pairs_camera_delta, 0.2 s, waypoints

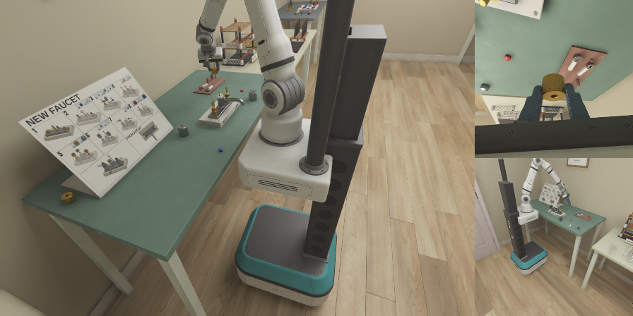R -117 -450 1211, 8 27 96, -100 4 7, 33. Base. Camera 1457, -8 -76 -64

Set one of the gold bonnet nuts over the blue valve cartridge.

position x=+48 y=+57 z=-60 rotation rx=-0.1 ry=-0.6 rz=-0.9 grip=-5 | base forward=+0 left=+0 turn_left=+0.0
